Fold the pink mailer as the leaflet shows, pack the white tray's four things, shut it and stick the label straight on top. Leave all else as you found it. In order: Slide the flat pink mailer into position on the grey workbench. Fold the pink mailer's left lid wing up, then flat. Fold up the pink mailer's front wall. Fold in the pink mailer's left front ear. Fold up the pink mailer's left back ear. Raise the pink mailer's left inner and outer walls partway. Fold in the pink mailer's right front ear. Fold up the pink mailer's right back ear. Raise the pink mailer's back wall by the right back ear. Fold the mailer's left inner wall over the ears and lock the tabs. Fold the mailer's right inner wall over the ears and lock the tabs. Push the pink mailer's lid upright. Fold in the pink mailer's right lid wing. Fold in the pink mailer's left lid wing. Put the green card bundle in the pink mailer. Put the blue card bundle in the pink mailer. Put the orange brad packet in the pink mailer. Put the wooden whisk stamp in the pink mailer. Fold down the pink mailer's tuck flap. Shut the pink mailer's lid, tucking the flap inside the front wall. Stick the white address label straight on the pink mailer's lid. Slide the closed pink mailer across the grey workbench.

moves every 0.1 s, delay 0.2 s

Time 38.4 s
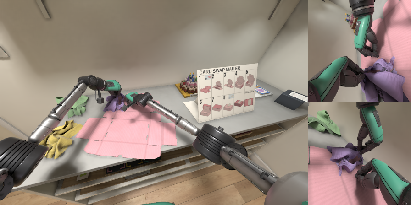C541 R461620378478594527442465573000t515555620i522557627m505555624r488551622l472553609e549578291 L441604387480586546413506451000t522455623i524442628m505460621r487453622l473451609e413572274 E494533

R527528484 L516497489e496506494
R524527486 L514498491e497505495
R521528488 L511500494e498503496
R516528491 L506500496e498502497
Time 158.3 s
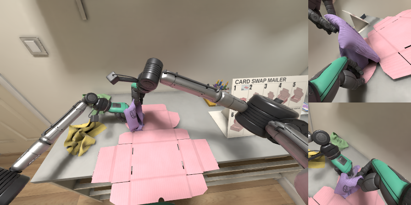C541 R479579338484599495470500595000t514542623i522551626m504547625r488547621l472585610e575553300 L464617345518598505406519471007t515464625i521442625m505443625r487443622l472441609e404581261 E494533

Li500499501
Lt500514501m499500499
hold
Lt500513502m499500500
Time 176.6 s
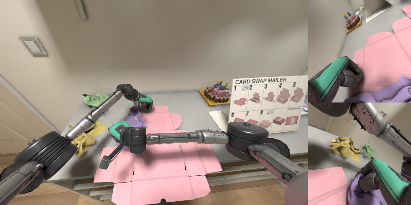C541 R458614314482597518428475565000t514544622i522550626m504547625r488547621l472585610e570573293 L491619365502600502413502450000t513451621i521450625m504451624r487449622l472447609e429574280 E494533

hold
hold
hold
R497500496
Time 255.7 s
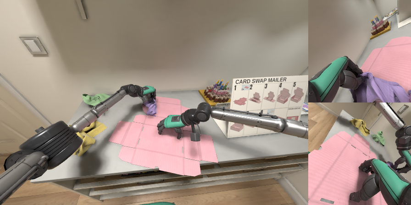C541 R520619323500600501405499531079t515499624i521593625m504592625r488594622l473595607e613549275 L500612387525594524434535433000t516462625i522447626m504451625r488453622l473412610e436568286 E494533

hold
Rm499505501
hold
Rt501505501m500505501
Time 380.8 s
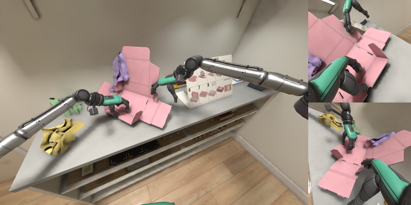C541 R512585358500600500413500549096t516480618i521614619m504614620r487614617l472612597e597534291 L455610355519597514420524445042t515482625i524425625m506425625r490460566l479461560e394569260 E494533

hold
Rr503503498
L500498500
L500489500
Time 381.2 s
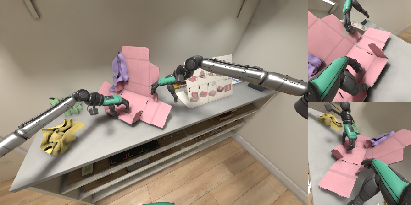C541 R512585358500600500413500549096t516480618i521614619m504614620r487615618l472612597e597534291 L455610355519597514420524445042t515482625i524425625m506425625r490460566l479461560e393569260 E494533

L500480500
Rr502503498 L499475499
Rm498496502 L498475496
L494474491
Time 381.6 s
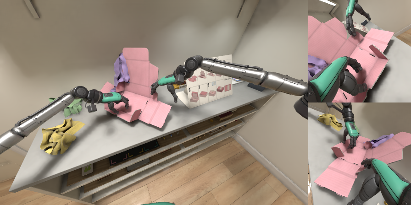C541 R512585358500600500413500549096t515480618i521614619m504614620r487615617l472612597e597534291 L455603355519597514420524445042t515482625i524425625m506425625r490460566l479461560e393567260 E494533

R500502500r503504498 L489474485
R501511501 L486474480e482485484
R501521502 L485475478
R502526503 L486479481
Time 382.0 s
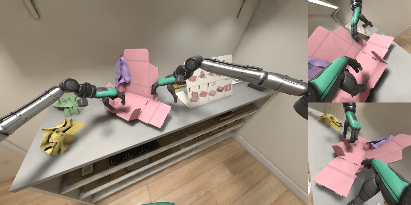C541 R513587358500600500413500549096t515480618i521614619m504614621r487614617l472612597e597534291 L451593349519597514420524445042t515482625i524425625m506425625r490460566l479461560e387562256 E494533

R502527503m498497500 L490485486
R502527503 L495492492
R501526503r504505497
R501522502m497496501
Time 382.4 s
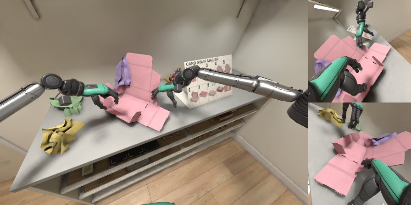C541 R513598359500600500413500549096t515480618i521614619m505615621r487614617l472612597e596539292 L447586343519597514420524445042t515482625i524425625m506425625r490460566l479461560e382558250 E494533

R501519501
R501517500m496495501
R501516499r504505498e499503501
R501509499 L500500500
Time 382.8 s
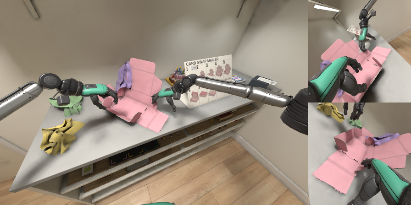C541 R514606360500600500413500549096t515480618i521614619m505616620r487615617l472612597e595543292 L447586343519597514420524445042t515482625i524425625m506425625r490460566l479461560e383558250 E494533

Rm495494502
hold
Rm495493502r505504498
hold
hold
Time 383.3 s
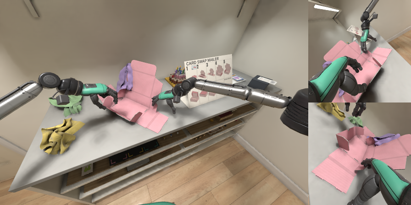C541 R514608359500600500413500549096t516480618i521614619m505616620r487615617l472612597e595542292 L447586343519597514420524445042t515482625i524425625m506425625r490460566l479461560e383558250 E494533

Rm494492502r506504498
L502504504t500505500i500495500m500495500
L506512514499501502500t500511500i500489500m500489500
Rm494492502r506505497 L510522526497503505500t500512500i500488500m500488500
L515530536495505508500
L517534541494506510500
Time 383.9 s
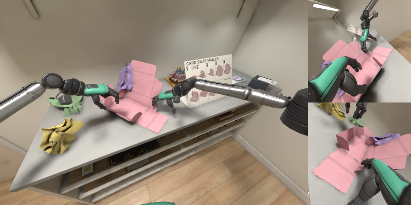C541 R514608360500600500413500549096t516480618i521614619m505615620r487614617l472612597e596542293 L448589347518598512419522445057t515489625i524417625m506417625r490460566l479461560e387561257 E494533

Rr507506497 L518536542494506511500
Rm493492502 L516534539495506511500
L513530533496505509500
L508524524498503506500
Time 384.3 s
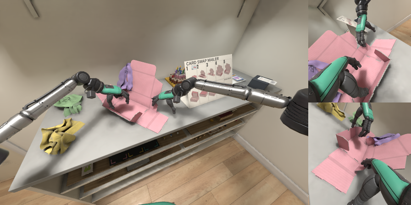C541 R514608359500600500413500549096t515480618i521614619m505615621r487614617l472612597e595542292 L455604363505600502413506451067t515494625i524412625m506412625r490460566l479461560e406562276 E494533

Rm493491502 L504520513499501504500
L501517505
Rr508505497 L500516501501500501500
L499517500
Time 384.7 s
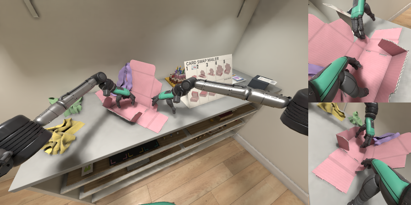C541 R514608359500600500413500549096t515480618i521614619m504615621r487615617l472612597e595542292 L457614371497600498411496455068t515494625i524412625m506412625r490460566l479461560e418560283 E494533

L500517500
Rm493491502 L499515500
hold
Rm494490502
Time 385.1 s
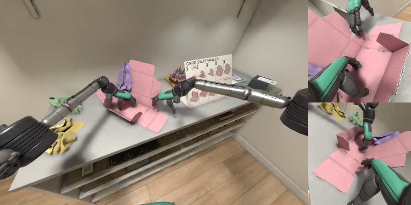C541 R514609360500600500413500549096t515480618i521614619m504615621r487615617l472612597e595543293 L458618372498600500411498455066t515494625i524413625m507413625r490460566l479461560e420562283 E494533

L498514499498500503500i500498501m500498501
Lm500497501
Rm494490501 Li499497501
R501499502
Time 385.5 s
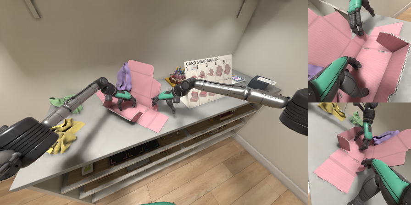C541 R514609360500600500413500549096t515480618i521614619m504615621r487615617l472612597e595543293 L458618373500600500410500455066t515495625i524414625m507414625r490460566l479461560e420563284 E494533

R503496502 Li499496500m499496501
R505492501
R507489500
R508488498 Li499495500
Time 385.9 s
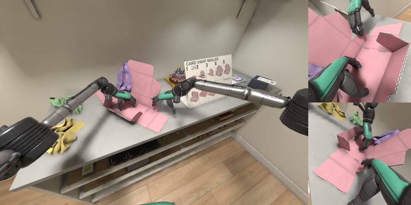C541 R515608360500600500413500549096t515480618i521614619m504613621r487616617l472612597e596542293 L458618373500600500410500456066t515494625i524413626m506413625r490460566l479461560e420563283 E494533

R511489496m497497500r504501499 Lm500495502
R513491494m501506499r499497501 Lm500495502
R514493491m502508499r498496502 Lt500500499m500495501
R514495487m502507499 Li499494499
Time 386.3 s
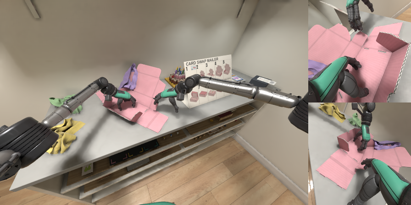C541 R518603358500600501413499549096t515480618i521614619m501607622r490619615l472612597e600540290 L458618373500600501410500456066t515494625i524413626m506413625r490460566l479461560e419563284 E494533

R513496486r499498501 Li499494500
R510497488m501501500 Lt500500501
R505499494 L500514500t500500501
hold
